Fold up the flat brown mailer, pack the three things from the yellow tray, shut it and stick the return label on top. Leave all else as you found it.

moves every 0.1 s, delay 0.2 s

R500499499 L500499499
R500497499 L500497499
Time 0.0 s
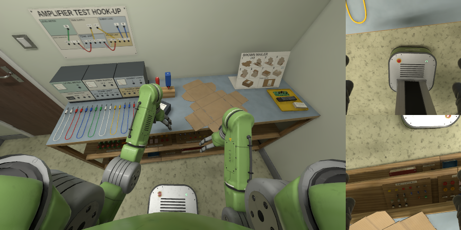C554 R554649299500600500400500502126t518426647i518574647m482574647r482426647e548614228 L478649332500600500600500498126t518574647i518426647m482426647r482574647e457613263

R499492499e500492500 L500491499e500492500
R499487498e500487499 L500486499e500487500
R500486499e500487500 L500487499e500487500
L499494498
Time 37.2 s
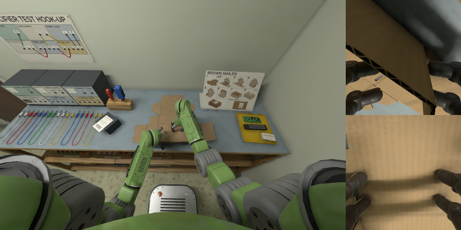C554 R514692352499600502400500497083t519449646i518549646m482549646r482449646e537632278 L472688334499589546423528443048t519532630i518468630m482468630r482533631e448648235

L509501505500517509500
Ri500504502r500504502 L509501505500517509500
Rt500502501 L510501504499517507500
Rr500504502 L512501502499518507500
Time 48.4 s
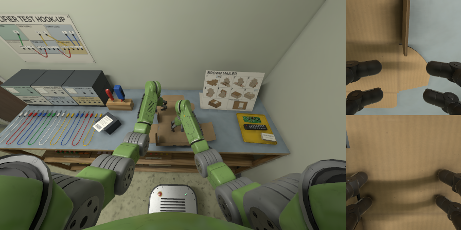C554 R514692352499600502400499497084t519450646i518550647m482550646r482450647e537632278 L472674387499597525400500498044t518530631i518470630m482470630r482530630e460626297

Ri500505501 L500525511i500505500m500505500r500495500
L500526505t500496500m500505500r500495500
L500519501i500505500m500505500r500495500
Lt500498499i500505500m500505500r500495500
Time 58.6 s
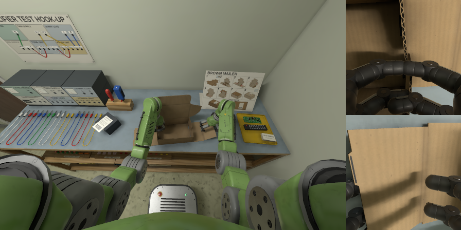C554 R560688349478597498403478491048t519468630i518532631m482532631r482468631e557628274 L474680344500600501400500498000t519504630i518495631m482500629r482492615e457640272

R477471498
R478477498r500500499
R478478498
R477481498t500501500r500501499
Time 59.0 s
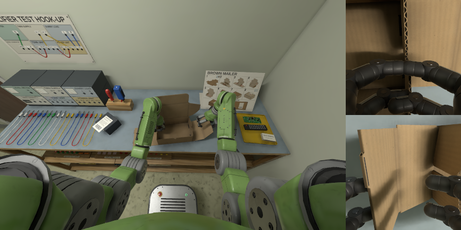C554 R553674348476597498403476491048t519468630i518532631m482532631r482468631e555624274 L474680345500600501400500498000t519504630i518495631m482500629r482492615e457640272

R474484497
R473486497 Lr500495504
R471486497r500502500e491493499 Le500502499
R462488496
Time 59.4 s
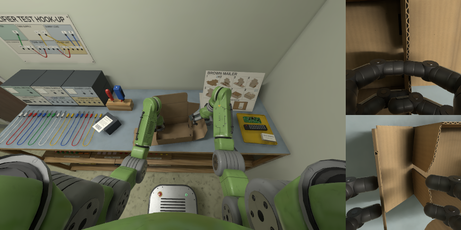C554 R544666347476597498403475491048t519467631i518532631m482532631r482467631e552622274 L473680345500600501400500498000t519504630i518496631m482500629r482492615e457640272

R451492495r500501500
R448499495t500502500
R452506495
R463512496
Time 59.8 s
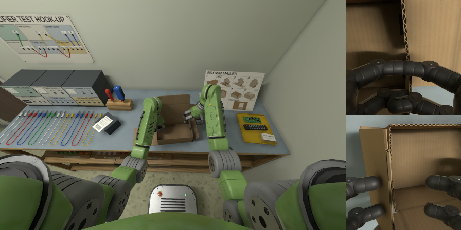C554 R527660346476597498403476491048t519468631i518532631m482532631r482468630e547620273 L474680345500600501400500498000t519504630i518495631m482500629r482492615e457640272

R474516497
R484518498
R488519498t499500500
R492516499
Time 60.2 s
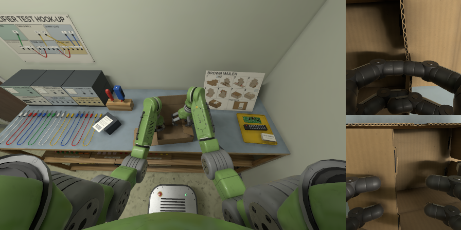C554 R511664344476597497403476491047t519469631i518532631m482532631r482468630e542624273 L474680345500600501400500498000t519504630i518495631m482500629r482491615e458640272

R497511499t500499500r500500501
R512491500500500501500
R528471502500500502500
R539461504500500503500r500499501
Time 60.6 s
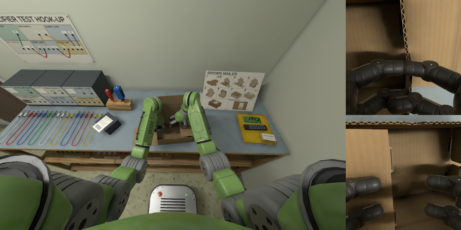C554 R508670344475597497404475491046t518469630i518532631m482532631r482468630e541627273 L474680345500600501400500498000t519504630i518495631m482500629r482491615e457640272

R545464504500500503500
R549472505499500503500r500499500
R552479505499499503500
R555487505499499503500
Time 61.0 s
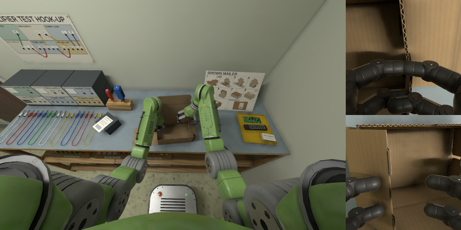C554 R522658345472596498404472491047t518468631i518532631m482532631r482468631e546621273 L474680345500600501400500499000t519504630i518495631m482500629r482491615e458640272

R556494505500500502500
R555506505500500502500
R553516505500500502500e521497508
R549527504499500502500e520502509
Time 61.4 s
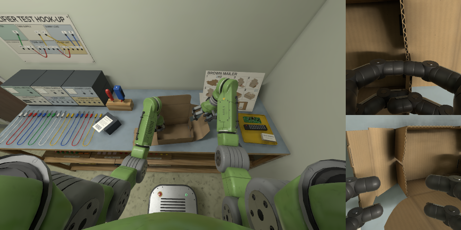C554 R544652347467594497406467491047t518468631i518532631m482532631r482468631e554614276 L474680345500600501400500498000t519504630i518495631m482500629r482491615e457640272

R545533504500500502500e520506509
R542536504500500502500e520509509
R539534503 Le499500498
R525522502500501500500
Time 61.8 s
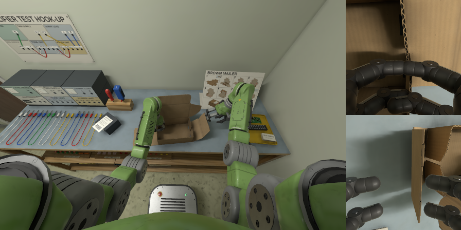C554 R564661349463593496408463491047t518468631i518532631m482532631r482468631e563614279 L474679345500600501400500498000t519504630i518495631m482500629r482491615e457640272

hold
R499501500
R498499500501500499500
hold
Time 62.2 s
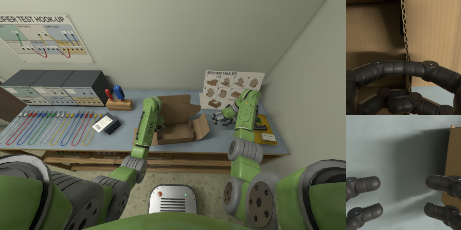C554 R575671350461592496408461491047t518468631i518532631m482532631r482467631e568616282 L473680344500600501400500498000t519504630i518495631m482500629r482491615e457640272

hold
R490515498500500502500t500502500i500497500m500497500r500503500
R480527497500500503500t500508500i500491500m500492500r500509500
R470525496500500503500t500501501i500498500m500498500r500503500
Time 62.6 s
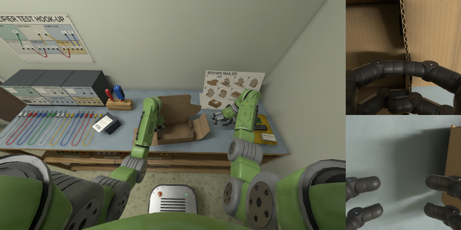C554 R575671350462592496408462491047t518468631i518532631m482532631r482467631e568616282 L474680345500600501400500498000t519504630i518495631m482500629r482491615e457639272

R467511497t500506498i500490497m500490497r500510497
R465503496t500501500i500498500m500498500r500502500
R464498496t500504499i500495500m500495500r500505500
R462492495t500503500
